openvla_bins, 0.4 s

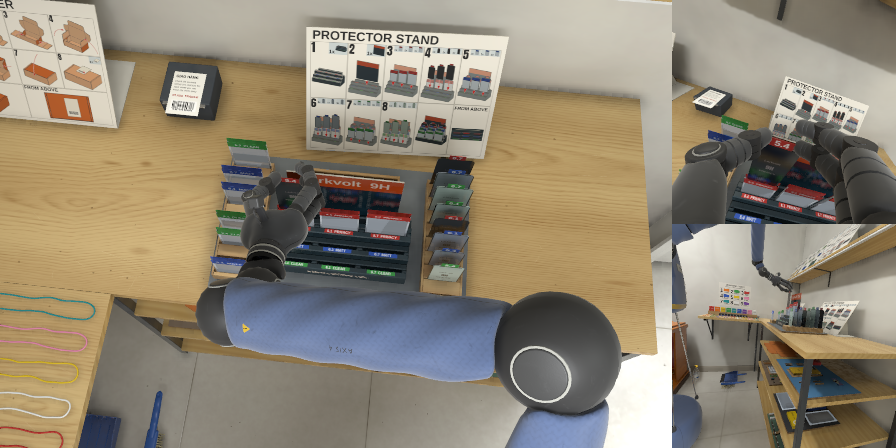R -84 -80 1130, 13 -69 71, 96 -8 -25, 29, tips 0 -27 176, 15 24 177, -15 25 178. Base. Camera 2200, 0 -36 -93

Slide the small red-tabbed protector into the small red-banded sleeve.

128 144 159 128 128 128 43 128 128 128 128 128 128 128 128 128 128 128 128
